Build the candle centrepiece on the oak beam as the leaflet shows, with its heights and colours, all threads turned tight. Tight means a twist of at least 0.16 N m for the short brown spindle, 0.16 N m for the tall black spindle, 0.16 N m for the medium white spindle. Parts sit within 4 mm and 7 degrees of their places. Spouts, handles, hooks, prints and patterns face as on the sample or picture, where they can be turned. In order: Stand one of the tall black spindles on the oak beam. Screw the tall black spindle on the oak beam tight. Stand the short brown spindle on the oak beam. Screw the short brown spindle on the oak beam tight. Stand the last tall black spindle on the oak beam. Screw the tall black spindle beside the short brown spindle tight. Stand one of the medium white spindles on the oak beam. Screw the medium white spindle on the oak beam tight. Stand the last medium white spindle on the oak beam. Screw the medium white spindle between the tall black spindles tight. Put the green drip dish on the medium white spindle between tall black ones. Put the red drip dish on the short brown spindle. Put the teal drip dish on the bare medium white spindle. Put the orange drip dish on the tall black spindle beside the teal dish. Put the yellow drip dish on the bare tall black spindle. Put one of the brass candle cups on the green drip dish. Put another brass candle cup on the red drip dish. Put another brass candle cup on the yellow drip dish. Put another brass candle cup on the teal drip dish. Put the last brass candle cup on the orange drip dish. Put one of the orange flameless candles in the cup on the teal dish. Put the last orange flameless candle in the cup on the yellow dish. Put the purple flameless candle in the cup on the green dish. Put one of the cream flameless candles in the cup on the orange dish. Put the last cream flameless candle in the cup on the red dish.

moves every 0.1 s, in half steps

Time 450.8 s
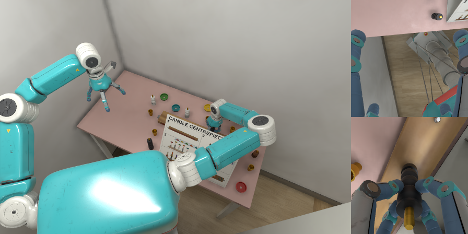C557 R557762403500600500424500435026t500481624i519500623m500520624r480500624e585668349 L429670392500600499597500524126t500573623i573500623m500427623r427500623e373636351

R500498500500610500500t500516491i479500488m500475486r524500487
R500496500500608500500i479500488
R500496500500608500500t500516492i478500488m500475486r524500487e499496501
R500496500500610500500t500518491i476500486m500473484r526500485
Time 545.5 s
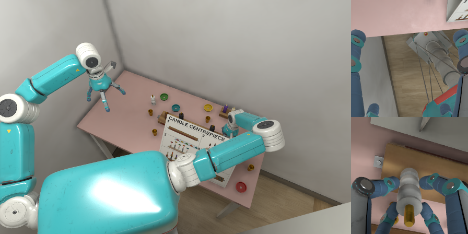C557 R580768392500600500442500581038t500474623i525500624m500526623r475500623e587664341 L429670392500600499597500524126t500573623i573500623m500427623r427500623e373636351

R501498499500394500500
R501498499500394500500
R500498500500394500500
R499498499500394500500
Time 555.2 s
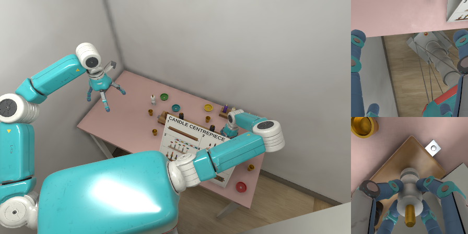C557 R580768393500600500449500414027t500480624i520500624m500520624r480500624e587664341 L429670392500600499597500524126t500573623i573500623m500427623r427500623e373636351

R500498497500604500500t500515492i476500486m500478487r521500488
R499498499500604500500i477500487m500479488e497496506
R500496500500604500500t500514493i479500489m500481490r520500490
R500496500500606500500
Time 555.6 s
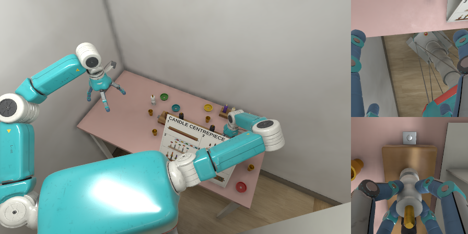C557 R580769392500600500403500474024t500481623i519500623m500518623r481500623e587664341 L429670392500600499597500524126t500573623i573500623m500427623r427500623e373636351

R499496499500606500500r519500490
R499496499500606500500
R501496499500606500500
R500496497500606500500
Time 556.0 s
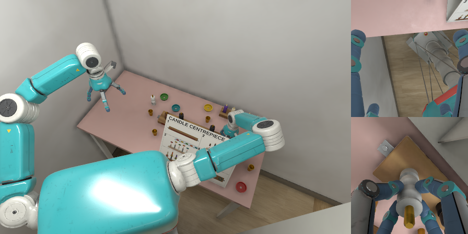C557 R580769392500600500409500542024t500481623i519500623m500518623r481500623e587664341 L429670392500600499597500524126t500573623i573500623m500427623r427500623e373636351

R499496499500606500500
R500496497500604500500
R500496497500606500500
R500496497500606500500
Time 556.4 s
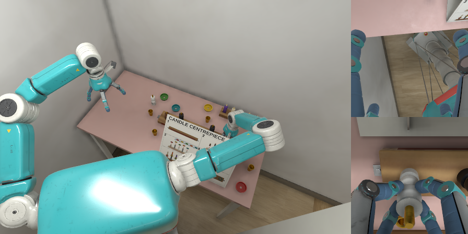C557 R580769392500600500465500594024t500481623i519500623m500519623r481500623e587664341 L429670392500600499597500524126t500573623i573500623m500427623r427500623e373636351

R499496499500606500500t500514492i478499488m500480489r521499489
R500496497500604500500i478499488r521499489
R500496497500606500500t500513493i479499489m500481490r519499490
R499496499500606500500i479499489r519499490
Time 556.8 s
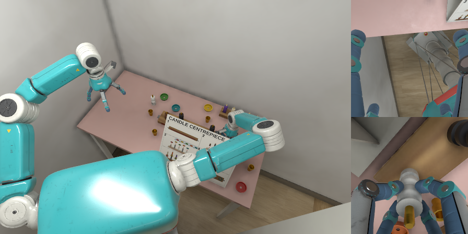C557 R580769392500600500542500591024t500481622i519500623m500519623r481500622e587664341 L429670392500600499597500524126t500573623i573500623m500427623r427500623e373636351

R499496499500606500500t500515492i477499487m500479488r522499488
R500496497500606500500t500513493i480499489m500481490r519499490
R500496497500604500500i480499489r519499490e497494503
R499496499500606500500t500514493i478499488m500480489r521499489
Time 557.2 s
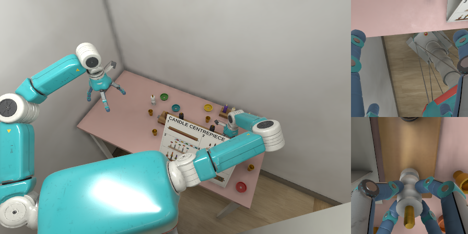C557 R580769392500600500594500534024t500481622i519500623m500519623r481500622e587664341 L429670392500600499597500524126t500573623i573500623m500427623r427500623e373636351

R499496499500606500500t500516491i475499486m500477487r523499487
R500496497500606500500t500514493i478499488m500480489r521499489
R499496499500606500500t500516491i476499486m500477487r523499487
R499496499500606500500t500518490i473499484m500475485r525499485
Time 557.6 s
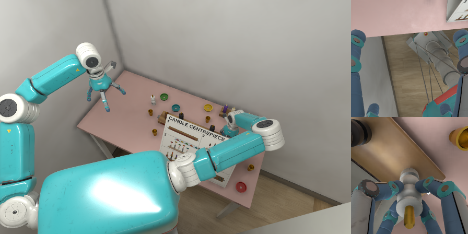C557 R580769393501600500586499449024t500481622i519500623m500519623r481500622e587664341 L429670392500600499597500524126t500573623i573500623m500427623r427500623e373636351

R499498499500500500500t500519490i472499483m500473484r527499484
Rt500518490i472499483r527499484
Ri472499483r527499484
hold
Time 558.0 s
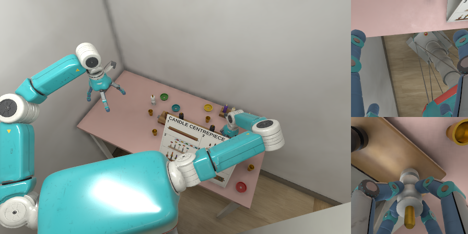C557 R580769393501600500586499449024t500482622i518500623m500519623r482500622e587664341 L429670392500600499597500524126t500573623i573500623m500427623r427500623e373636351

hold
R500498497500502500500
R500498497500516500500
R501498499500528500500i472499483r526499484
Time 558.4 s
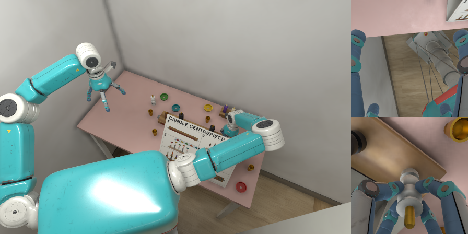C557 R580769393501600500581499442024t500482622i518500623m500519623r482500622e587664341 L429670392500600499597500524126t500573623i573500623m500427623r427500623e373636351

R501498499500522500500
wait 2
Rt500514493i478499488m500479488r521499489
R500496497t500505498i492500497m500492497r508500497
Rt500499500i501500500m500501500r499500500
Rt500498500i502500500m500502500r498500500
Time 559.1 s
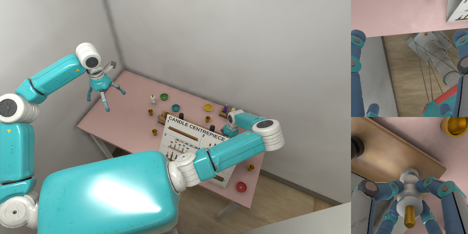C557 R580769392501600500578499437025t500481622i519500623m500519623r481500623e587664341 L429670392500600499597500524126t500573623i573500623m500427623r427500623e373636351

Rt500497500i503500500m500503500r497500500
R500498500t500496500i503500500m500504500r496500500
Rt500488500i512500499m500511500r489500500
Rt500490500
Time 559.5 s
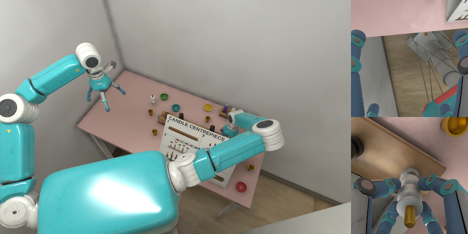C557 R580769392501600499577499437037t500475623i524500623m500525623r476500623e587664341 L429670392500600499597500524126t500573623i573500623m500427623r427500623e373636351

Ri508500500m500508500r492500500
hold
R501492499
R500470497r499500500
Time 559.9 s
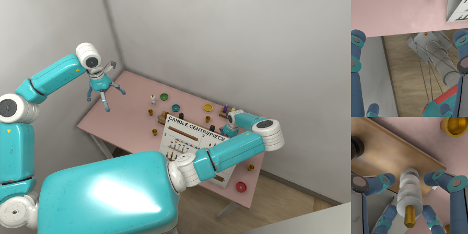C557 R580768392501600499577499437051t500468623i532500623m500532623r468500623e587664341 L429670392500600499597500524126t500573623i573500623m500427623r427500623e373636351

R499444499
R497420497500492500500t500500501
R499408496500484500500
R494406497500474500500
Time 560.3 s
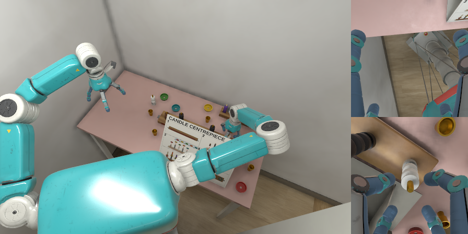C557 R579753392501600500581499441052t500468623i533500623m500532623r468500623e587656334 L429670392500600499597500524126t500573623i573500623m500427623r427500623e373636351

R491410497500466500500
R486412497500464500500
R479414496500464500500
R467416496499464501500
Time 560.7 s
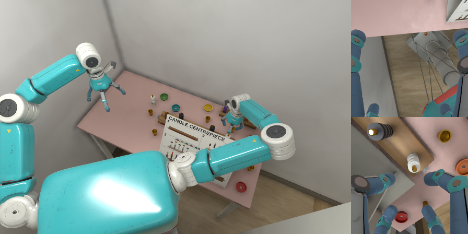C557 R577736392501600500592499461052t500468624i533500623m500532623r468500623e586649327 L429670392500600499597500524126t500573623i573500623m500427623r427500623e373636351

R459422496499464501500
R449430498500464500500
R439438496500464500500
R429450495500464500500
